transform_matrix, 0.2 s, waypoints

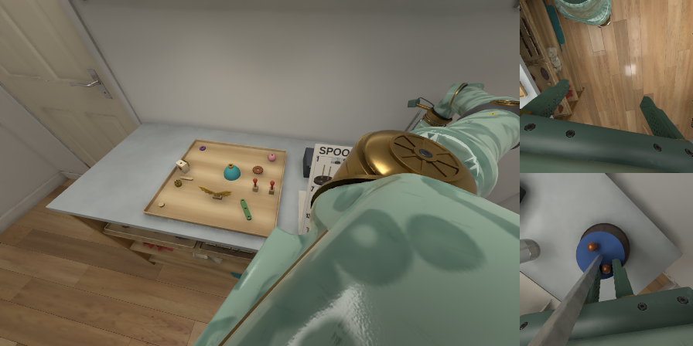R -35 -816 120, 22 -4 -97, -18 -98 0, 20. L 349 264 326, 0 0 -100, 0 100 0, 110. Base. Head -55 48. Camera 112 -65 550, 38 -55 -74, -82 -57 0
right matrix: 0.958 -0.183 0.219 -0.035 -0.178 -0.983 -0.042 -0.816 0.223 0.001 -0.975 0.120; gripper: 0.020
left matrix: -1.000 0.000 -0.002 0.349 0.000 1.000 0.000 0.264 0.002 0.000 -1.000 0.326; gripper: 0.110
base: 0.000 0.000 0.000
head: -0.959 0.839

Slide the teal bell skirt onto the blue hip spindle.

right matrix: 0.960 -0.179 0.217 -0.035 -0.173 -0.984 -0.044 -0.816 0.222 0.004 -0.975 0.140; gripper: 0.019
left matrix: -1.000 -0.001 0.001 0.349 -0.001 1.000 -0.001 0.264 -0.001 -0.001 -1.000 0.326
